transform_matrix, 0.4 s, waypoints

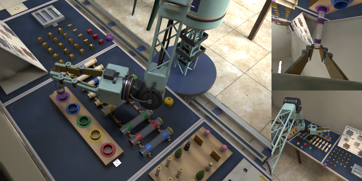R 971 90 182, 57 -82 1, 82 57 0, 28. Base. Camera 1202 711 896, -43 -43 -79, -75 66 5
matrix: 0.005 0.823 0.568 0.971 -0.009 0.568 -0.823 0.090 -1.000 -0.001 0.010 0.182; gripper: 0.028
base: 0.000 0.000 0.000

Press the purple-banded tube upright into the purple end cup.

matrix: 0.004 0.822 0.570 0.971 -0.008 0.570 -0.822 0.090 -1.000 -0.002 0.009 0.163; gripper: 0.019
